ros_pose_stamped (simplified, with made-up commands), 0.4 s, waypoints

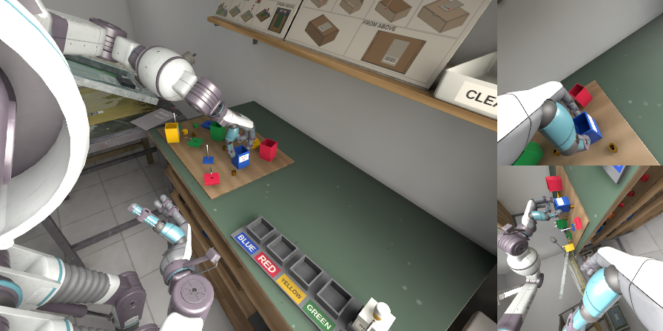R 224 24 907, -29 82 50, 51 57 -64, 119, tips 21 -14 152, 30 130 154, 6 130 155. L 579 170 854, 0 0 -100, -100 -3 0, 25, tips 22 -27 153, 22 -90 154, 9 -54 89. Base. Camera 171 -463 1395, 45 63 -63, 83 -56 3
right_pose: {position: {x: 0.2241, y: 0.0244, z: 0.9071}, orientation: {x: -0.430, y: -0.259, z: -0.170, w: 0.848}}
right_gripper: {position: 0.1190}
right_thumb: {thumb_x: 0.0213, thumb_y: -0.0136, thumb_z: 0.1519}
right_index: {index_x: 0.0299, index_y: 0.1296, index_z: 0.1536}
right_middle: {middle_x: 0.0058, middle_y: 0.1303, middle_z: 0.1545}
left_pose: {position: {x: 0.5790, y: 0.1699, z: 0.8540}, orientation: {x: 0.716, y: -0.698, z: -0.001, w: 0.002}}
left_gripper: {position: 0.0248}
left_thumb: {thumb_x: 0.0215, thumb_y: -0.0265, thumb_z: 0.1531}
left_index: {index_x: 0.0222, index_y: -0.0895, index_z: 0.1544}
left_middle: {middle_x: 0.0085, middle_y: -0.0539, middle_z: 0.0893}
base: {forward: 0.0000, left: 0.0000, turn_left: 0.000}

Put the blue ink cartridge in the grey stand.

right_pose: {position: {x: 0.2243, y: 0.0240, z: 0.9073}, orientation: {x: -0.430, y: -0.259, z: -0.170, w: 0.848}}
right_thumb: {thumb_x: 0.0212, thumb_y: -0.0135, thumb_z: 0.1519}
right_index: {index_x: 0.0300, index_y: 0.1295, index_z: 0.1536}
right_middle: {middle_x: 0.0057, middle_y: 0.1302, middle_z: 0.1545}
left_pose: {position: {x: 0.5726, y: 0.1533, z: 0.8814}, orientation: {x: 0.712, y: -0.702, z: -0.003, w: 0.002}}
left_gripper: {position: 0.0098}
left_thumb: {thumb_x: 0.0222, thumb_y: -0.0421, thumb_z: 0.1503}
left_index: {index_x: 0.0240, index_y: -0.0736, index_z: 0.1516}
left_middle: {middle_x: 0.0085, middle_y: -0.0542, middle_z: 0.0828}
base: {forward: 0.0000, left: 0.0002, turn_left: 0.000}
